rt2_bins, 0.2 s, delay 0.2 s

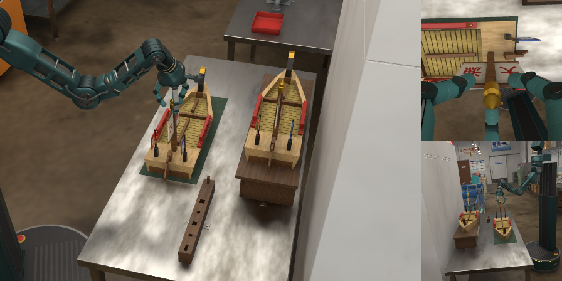R 605 -42 273, 0 -2 -100, -85 -53 1, 48, tips 0 -32 152, 28 16 153, -28 16 153. Base. Camera 379 -1452 1294, 19 75 -64, 97 -23 2

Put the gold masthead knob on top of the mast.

0 128 128 146 128 128 128 172 128 128 128 128 128 128 128 128 128 128 128 128
